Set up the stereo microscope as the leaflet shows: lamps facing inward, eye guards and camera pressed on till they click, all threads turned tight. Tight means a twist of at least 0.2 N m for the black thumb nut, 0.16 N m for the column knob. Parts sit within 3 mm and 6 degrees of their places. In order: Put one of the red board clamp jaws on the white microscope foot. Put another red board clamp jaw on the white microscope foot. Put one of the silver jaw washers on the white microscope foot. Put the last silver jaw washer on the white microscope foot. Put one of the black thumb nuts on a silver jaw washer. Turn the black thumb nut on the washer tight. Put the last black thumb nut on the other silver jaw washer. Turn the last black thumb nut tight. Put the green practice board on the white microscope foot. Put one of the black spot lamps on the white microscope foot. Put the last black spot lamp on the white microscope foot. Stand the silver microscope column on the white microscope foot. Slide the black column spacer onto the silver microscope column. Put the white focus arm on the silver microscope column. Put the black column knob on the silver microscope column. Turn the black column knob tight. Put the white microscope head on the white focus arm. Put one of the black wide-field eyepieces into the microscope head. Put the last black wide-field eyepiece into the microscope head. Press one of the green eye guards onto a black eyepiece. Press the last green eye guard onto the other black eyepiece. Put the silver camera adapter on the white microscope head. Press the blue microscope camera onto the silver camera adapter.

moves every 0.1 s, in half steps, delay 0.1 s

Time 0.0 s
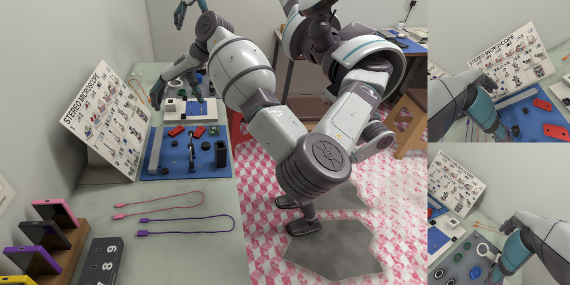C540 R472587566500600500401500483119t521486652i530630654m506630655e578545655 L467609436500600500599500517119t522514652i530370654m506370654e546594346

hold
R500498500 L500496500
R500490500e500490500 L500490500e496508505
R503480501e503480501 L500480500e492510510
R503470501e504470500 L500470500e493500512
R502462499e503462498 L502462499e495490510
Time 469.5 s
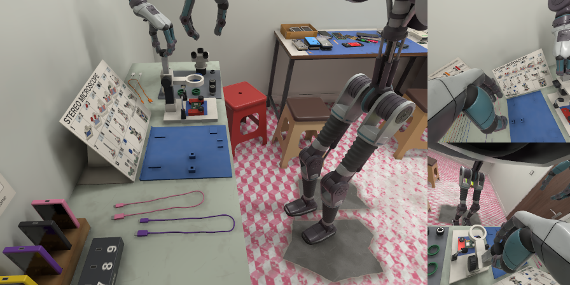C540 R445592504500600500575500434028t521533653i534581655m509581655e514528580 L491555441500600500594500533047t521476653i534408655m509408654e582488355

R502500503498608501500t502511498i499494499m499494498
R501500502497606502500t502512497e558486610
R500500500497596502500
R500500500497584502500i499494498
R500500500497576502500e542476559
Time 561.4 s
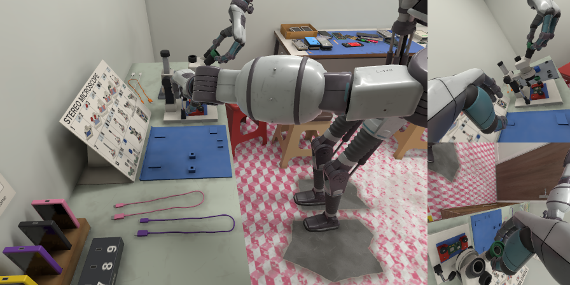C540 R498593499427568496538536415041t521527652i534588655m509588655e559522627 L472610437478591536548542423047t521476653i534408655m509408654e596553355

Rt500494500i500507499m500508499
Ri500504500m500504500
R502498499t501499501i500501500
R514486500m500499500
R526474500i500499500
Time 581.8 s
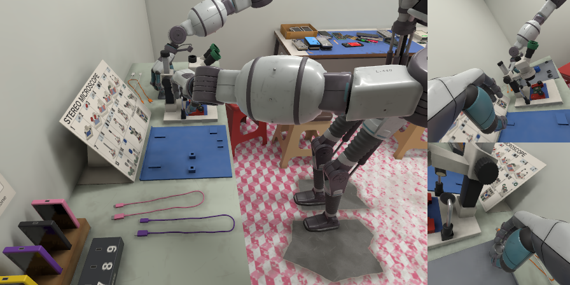C540 R433653544500600500426499433027t522534653i534582654m509580654e550560600 L472610437478591536548542423047t521476653i534408655m509408654e596553355

hold
R500496500e498490501
R500492500
R500486500t501515496i499494498m500492497
R500486500t501512497i499495499m500493498
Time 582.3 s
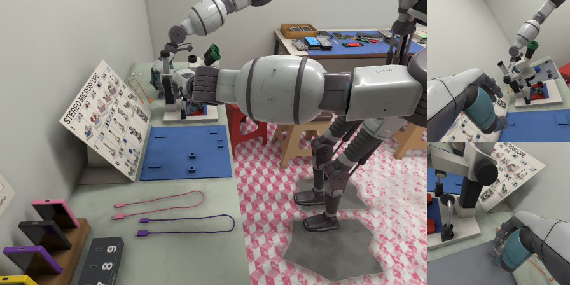C540 R433652544500600500426499433025t522535653i534581654m508580655e549558601 L472610437478591536548542423047t521476653i534408655m509408654e596553355

R500474500501502502500
R502456499501508502500t501514496m500493497
R503430498501514502500t500515496i499493498m500492497
R509412492501518502500t501517495i499492497m500491496e498412537
R516402485502520503500t501518495m500490496e498398534
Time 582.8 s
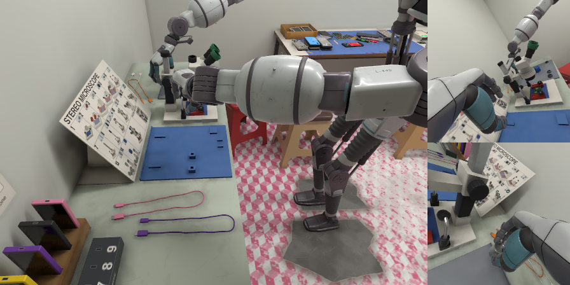C540 R434638543498600501420499440025t522535653i533581654m509580655e549545608 L472610437478591536548542423047t521476653i534408655m509408654e596553355

R522402479504520502500i499492498e501398528
R528404473503520501500e506404520
R534408468503522501500
R537410465504522502500
R542416459504522502500
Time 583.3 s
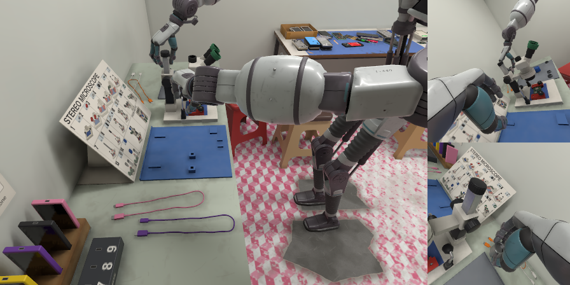C540 R440615537495600504411498455025t522535653i534581654m509580655e550524613 L472610437478591536548542423047t521476653i534408655m509408654e596553355

R548422453503520501500e504438500
R550422449503520501500e504440495
R555430446503520501500e501446487
R559438441504522500500e499452479
R560442438506522501500e495454470
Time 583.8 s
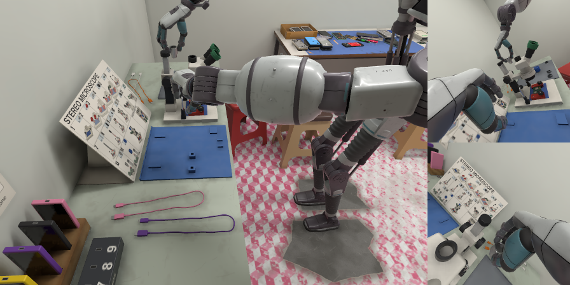C540 R455594523494600508403496475025t522535653i534581654m509580655e552506612 L472610437478591536548542423047t521476653i534408655m509408654e596553355

R563448436506520501500e492456465
R562458437504518500500e490462462
R559472443503518498500e489472460
R546484454503514498500e490480462
R532496465504510500500e490488466
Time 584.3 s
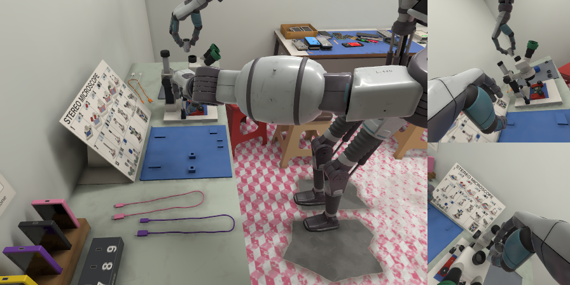C540 R470584508494599511401495491025t522535653i534581654m509580655e550497603 L472610437478591536548542423047t521476653i534408655m509408654e596552355

R523506476502508499500e490496473
R513508487
R506504494502502499500
hold
hold
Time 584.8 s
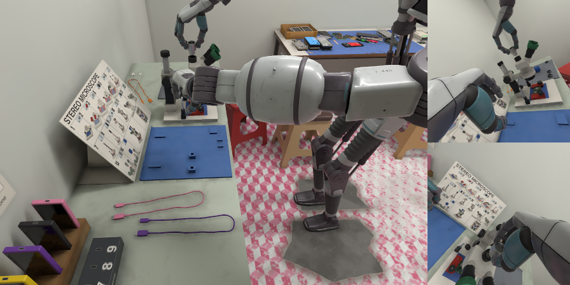C540 R474585505495599513400496495025t522535653i534581654m509580655e548496600 L472610437478591536548542423047t521476653i534408655m509408654e596553355

hold
hold
R500508500499500503500
R502516499500500504500t500518495
R503518501
R502510499499500503500
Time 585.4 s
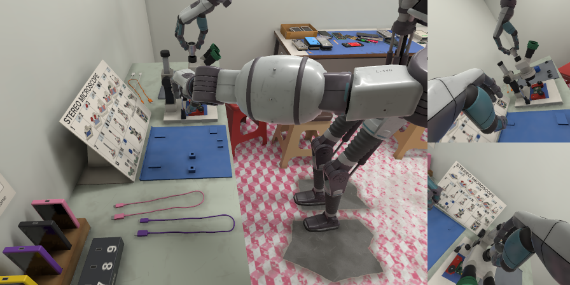C540 R474587505494599513400494495025t522535653i534581654m509580655e548497600 L472610437478591536548542423047t521476653i534408655m509408654e596553355

R501506497
R501504494
R500502496497500499500
R501500497494498499500
R500502504489498498500
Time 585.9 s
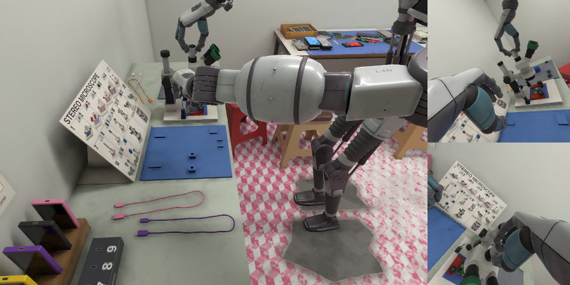C540 R474589504493599512400493495025t522535653i534581654m509580655e548499600 L472610437478591536548542423047t521476653i534408655m509408654e596553355

R500502507485500498500
R499504510483500499500
R499506510486500500500
R500506507
R499504503e502498503
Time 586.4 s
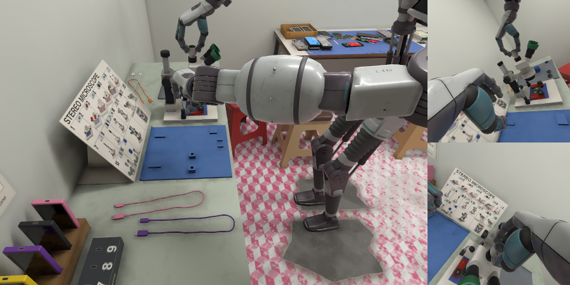C540 R474590505494600501400494495025t521535653i534581654m509580655e550503607 L472610438478591536548542423047t521476653i534408655m509408654e596553355

R500502500
hold
R501500502499500498500
hold
hold
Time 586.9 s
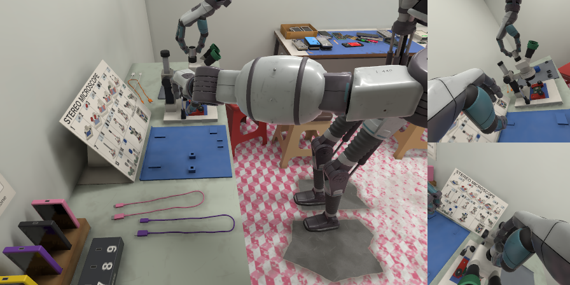C540 R474590505494600500400494495025t521535653i534581654m509580655e550503608 L472610437478591536548542423047t521476653i534408655m509408654e596553355

R500510500t500513496i499494498m500493497
R500520500t500504499i500498499m500498499
R500516500t500499500i500501500m500501500
hold
R500500500i500501500m500501500
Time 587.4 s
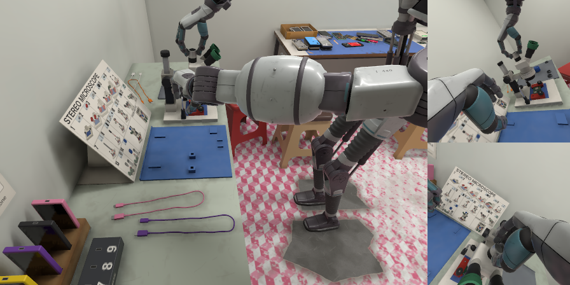C540 R474593506494600499400494495027t521534653i534581654m509581655e550504608 L472610437478591536549542423047t521476653i534408655m509408654e596553355

Rt500499500i500501500m500501500
Rt500497500i500503500m500503500
Rt500493500i500508500m500508500
Rt500495500i500506500
Ri500503500m500504500
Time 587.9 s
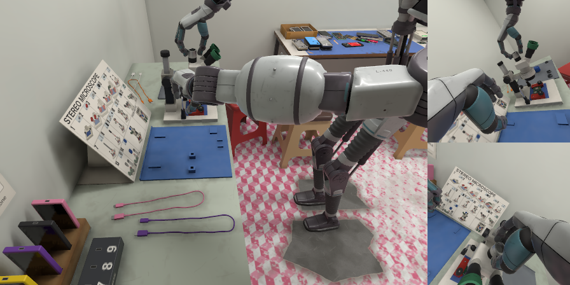C540 R474593506494600499400494495041t521528653i534589654m509589655e550504608 L472610437478591536548542423047t521476653i534408655m509408654e596553355

R500496500
R500478500
R502460499e507476503
R502450499e509468504
R503454501e508474505
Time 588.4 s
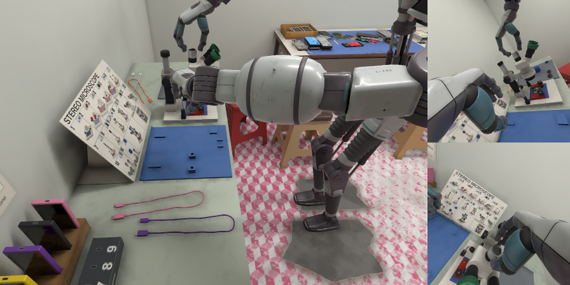C540 R474587506494600499400494495041t521527653i534589654m509589655e551502608 L472610437478591536548542423047t521476653i534408655m509408654e596553355

R501472502e505486504
hold
hold
hold
hold
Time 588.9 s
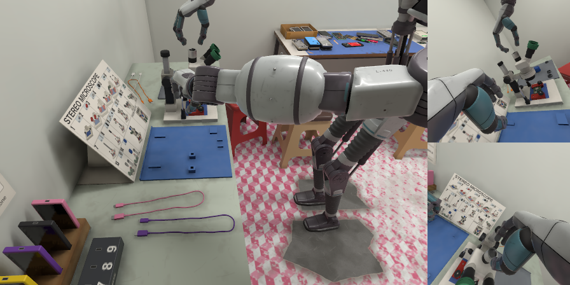C540 R474582506494600499400494495041t521527653i534589654m509589655e552498609 L472610437478591536548542423047t521476653i534408655m509408654e596553355

hold
R499508524500504500500t500496500i500503500m500503500
R497522552500506500500t500493500i500507500m500506500
R498542575499510498500t500492500i500508500m500507500e519520545
R498558587501512497500e521524548
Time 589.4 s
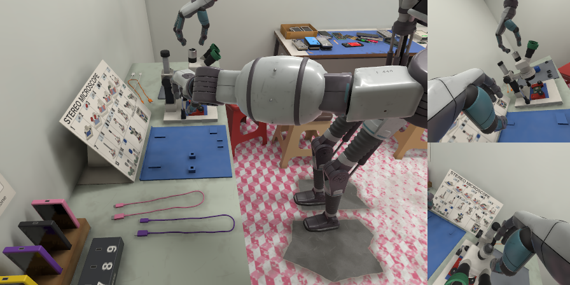C540 R474587515495600500400495499053t521521653i534595654m509595655e554501614 L472610437478591536548542423047t521476653i534408655m509408654e596553355

R498566589501512497500e521532548
R497572588501512497500e520538546
R497570585499514498500e521536544
R497570585500514500500e521536541
R499574584502512499500e521538536
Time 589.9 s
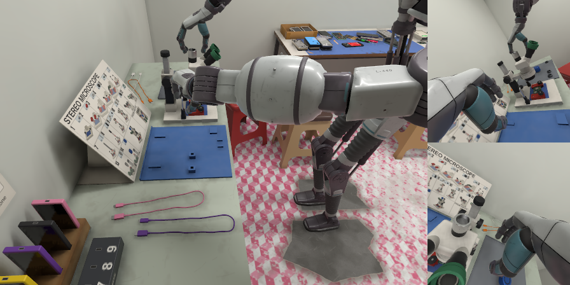C540 R473603536497600500401497510058t521519653i534597654m509597655e559508624 L472610437478591536548542423047t521476653i534408655m509408654e596553355

R499576584501512497500e520538535
R498576582499512498500e520538532
R497578580499512498500e518540529
R497576580500512500500e519538526
R499578577502512499500e516538521
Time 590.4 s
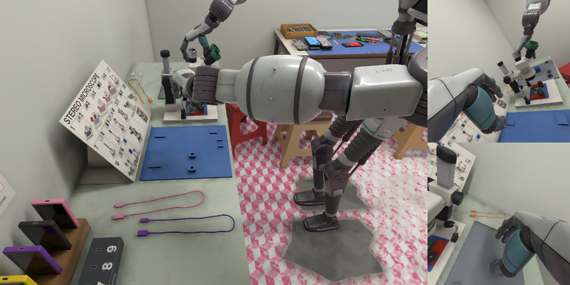C540 R473623558498600500402499521058t521519653i534597654m509597655e564518634 L472610437477591536548542423047t521476653i534408655m509408654e596553355

R500570567502512499500e511536517
R498560553500510500500e508530512
R499550539500508500500
R497534525500506500500
R500522514
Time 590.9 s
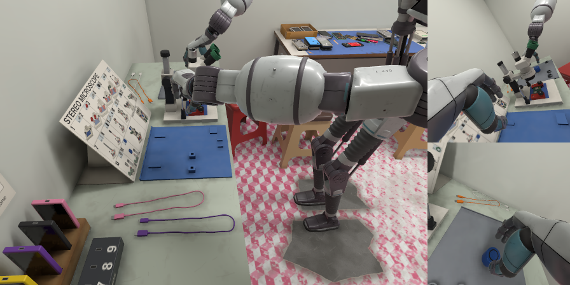C540 R472640573500600500404500530058t521519653i534597654m509597655e567527637 L472610437478591536548542423047t521476653i534408655m509408654e596553355

R503516508
hold
R498500501
hold
hold
R500516500
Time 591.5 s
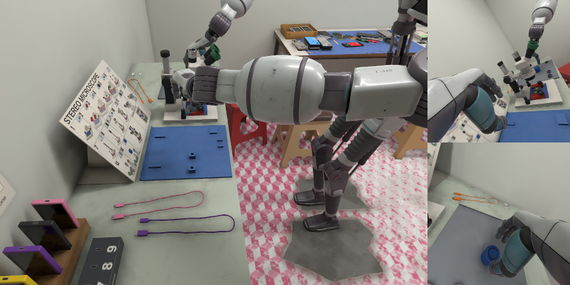C540 R472643574500600500405500530058t521519653i534597654m509597655e567529638 L472610437478591536548542423047t521476653i534408655m509408654e596553355

R500532500
R502540499e492518488
R502536499e492514488
R499532498
R502536499
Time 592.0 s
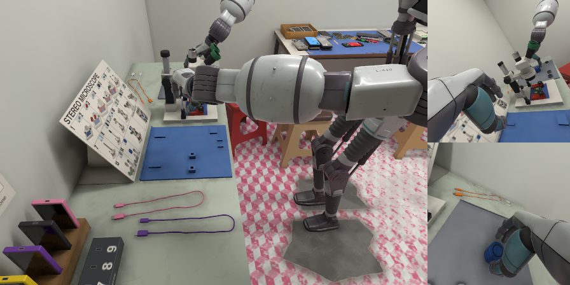C540 R472650574500600500405500530058t521519653i534597654m509597655e566532636 L472610437477591536548542423047t521476653i534408655m509408654e596552355

R500520500
R498504501
hold
hold
Rt500503500i500499500m500498499
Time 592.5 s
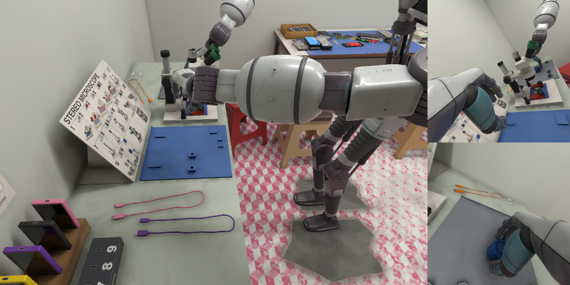C540 R473654574500600500405500530058t521519653i534597654m509597655e565535635 L472610437478591536548542423047t521476653i534408655m509408654e596552355

Rt500507500i500495500m500494499
Rm500495500
Ri500495500m500496500
Rt500499500i500496500m500496500
Rt500498500i500496500m500495500
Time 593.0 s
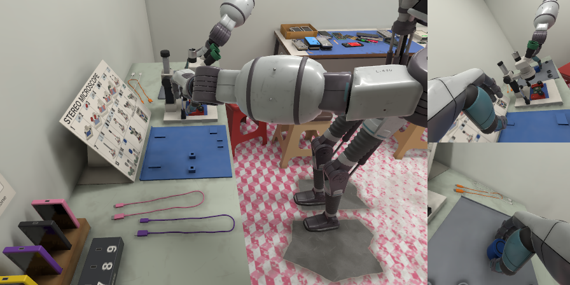C540 R473654574500600500405500530046t521525653i534592654m509591654e565535635 L472610437478591536548542423047t521476653i534408655m509408654e596553355

Ri500496500m500499500
Ri500496500m500501500
Ri500496500
Rt501512498i499496499m500494498
Rt502524495i498491498m499488497
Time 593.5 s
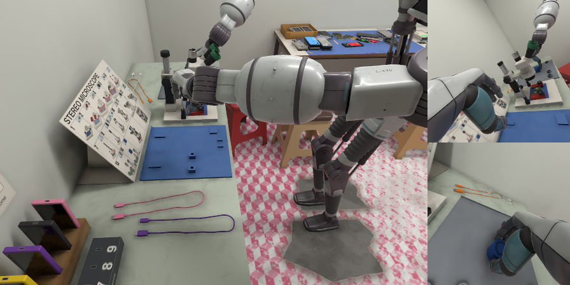C540 R472654574500600500405499530044t521524653i534587654m509589654e565535635 L472610437478591536548542423047t521476653i534408655m509408654e596553355

Rt503533491i498486496m499484495
Rt503531492i498485496
Rt503532492i498483496m500484495
R500498500
R500492500i498484496
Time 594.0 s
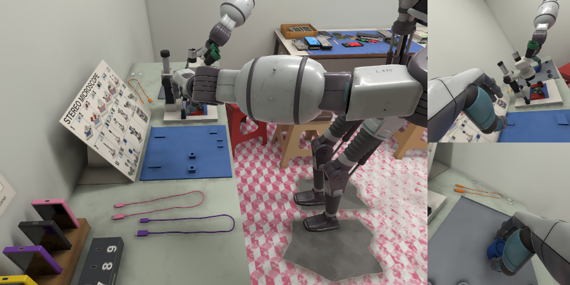C540 R473654574500600500405500530040t522526653i534587654m509587654e565535635 L472610437478591536548542423047t521476653i534408655m509408654e596553355

R500486500t502529493i498485497m499486496
R500482500t501522495i499489497m499489497
R501480497
R499464487499494498500t501524495i498488497m500488496e499476503
R497446473499486498500t502527494i498486497m500487496e499464503
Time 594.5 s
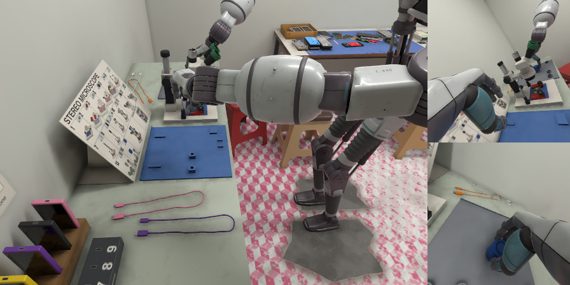C540 R473650574500600500405500530041t521526653i534587654m509587654e566534636 L472610437478591536548542423047t521476653i534408655m509408654e596553355

R498426456499480498500t502531492i498485496m500485495e499454503
R503414441499474498500t503532491i498484496m500484495e499450498
R500410433498472497500e496448493
R499410432498472497500e494446490
R501414431498474497500e490450485
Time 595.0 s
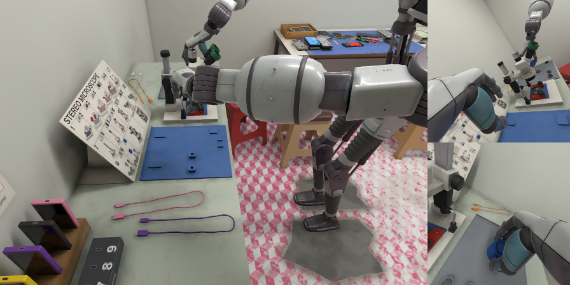C540 R472629560501600499400501509040t521526653i534587654m509587654e566522636 L472610437477591536548542423047t521476653i534408655m509408654e596552355

R500414429498474497500e491450482
R499410427498472497500e492448479
R500414426498472497500e488452474
R502416425500472496500e487456473
R500416426500474496500e486458471
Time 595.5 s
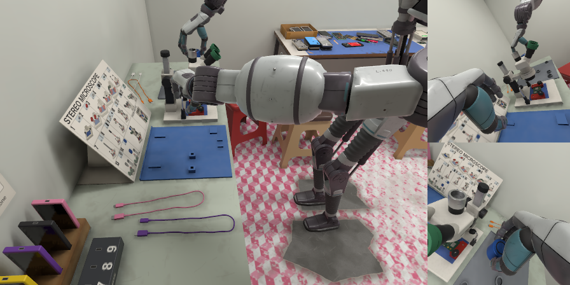C540 R473605539504600499402504481040t521526653i534587654m509587654e562507629 L472610437478591536548542423047t521476653i534408655m509408654e596553355

R499416425498474497500e486458466
R501420423498474497500e485462465
R499418420498472497500e483464459
R500426419500472496500e479472456
R499438425501476497500e480480458
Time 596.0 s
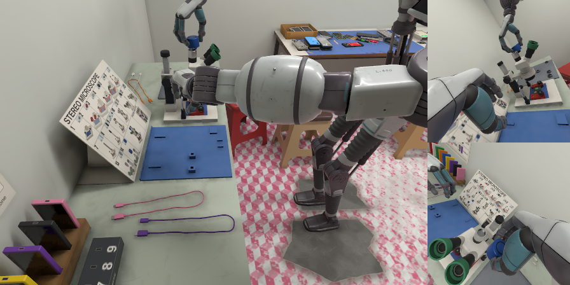C540 R473583518508600500410507458040t521526653i534587654m509587654e558497619 L472610437477591536548542423047t521476653i534408655m509408654e596552355

R500456433499480498500e480490461
R498474449499486498500
R499496465499490498500
R500510481499492498500
R499506491
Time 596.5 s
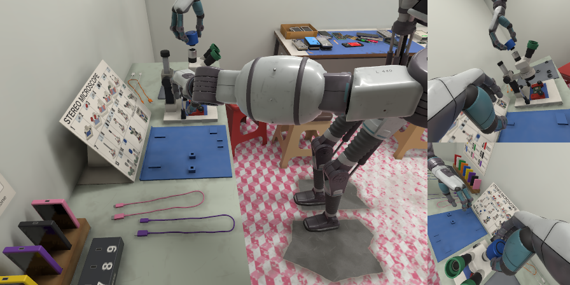C540 R473578506509600501416508446040t521526653i534587654m509587654e554497611 L472610437478591536549542423047t521476653i534408655m509408654e596553355

R499504498
hold
hold
hold
R502508499501500502500
R502516499502500503500
